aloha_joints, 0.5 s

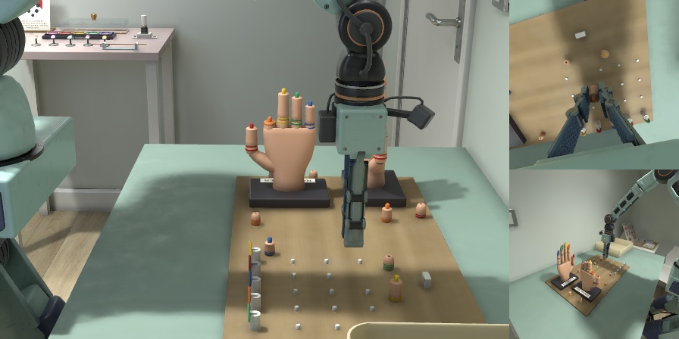R joints -1 36 1 103 0 41 -2, 524 16 98, 0 0 -100, 7 -100 0, 18. Torso joints 354. Base. Camera 456 -952 546, -6 93 -35, 100 7 0
[-0.025, 0.626, 0.010, 1.802, -0.008, 0.711, -0.033, 0.13, 0.354, 0.000, 0.000, 0.000]

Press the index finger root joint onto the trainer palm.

[-0.184, 0.392, 0.028, 1.966, -0.012, 0.788, 0.146, 0.00, 0.354, 0.000, 0.000, 0.000]
